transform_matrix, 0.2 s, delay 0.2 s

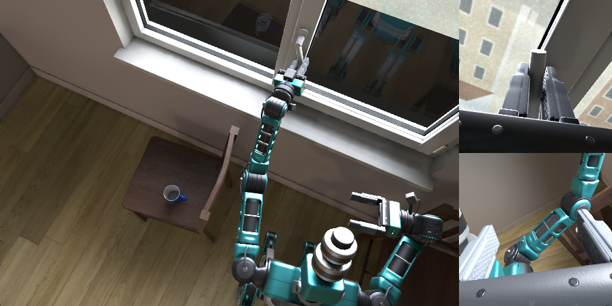R 282 -39 1220, 1 99 -14, 91 -7 -41, 94. L 737 208 1237, 97 -24 -5, 22 94 -24, 19. Camera 0 280 2241, 33 8 -94, 25 -97 1
right matrix: 0.418 0.908 0.011 0.282 0.122 -0.068 0.990 -0.039 0.900 -0.413 -0.139 1.220; gripper: 0.094
left matrix: -0.103 0.225 0.969 0.737 -0.225 0.943 -0.243 0.208 -0.969 -0.243 -0.046 1.237; gripper: 0.019

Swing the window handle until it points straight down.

right matrix: 0.419 0.908 0.010 0.283 0.124 -0.068 0.990 -0.037 0.899 -0.414 -0.141 1.220
left matrix: -0.049 0.200 0.979 0.746 0.102 0.976 -0.195 0.243 -0.994 0.090 -0.068 1.231; gripper: 0.000
